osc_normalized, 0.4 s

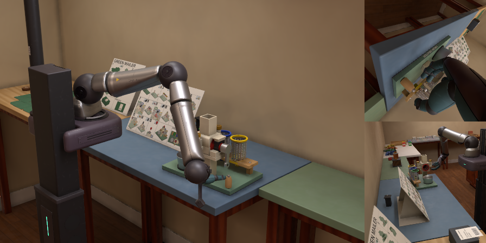R 302 -435 970, 95 -8 -29, -3 93 -36, 45, tips 14 17 125, 24 76 126, 6 77 125, -10 41 66, -21 39 60. Base. Camera -937 -1548 1759, 65 68 -32, 72 -69 0

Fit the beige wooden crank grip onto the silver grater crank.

[0.091, 0.087, -0.071, 0.310, 0.060, -0.317, 0.06, 0.000, 0.000, 0.000, 0.000, 0.000, 0.000, 0.000, 0.000, 0.000, 0.000, 0.000, 0.000, 0.000, 0.000, 0.000, 0.000, 0.000, 0.000]
